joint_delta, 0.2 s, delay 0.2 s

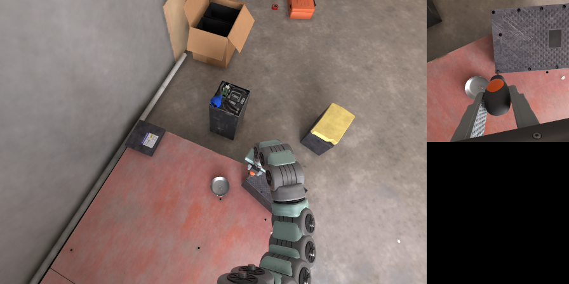R joints 29 2 24 27 50 -35 44, 392 -282 392, -1 0 -100, -87 -49 1, 34. Torso joints 95. Base. Head -26 69. Camera 271 -25 1288, 33 -16 -93, -43 -90 0

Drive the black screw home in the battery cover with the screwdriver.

R494496505499506508727491 T499 B500500500
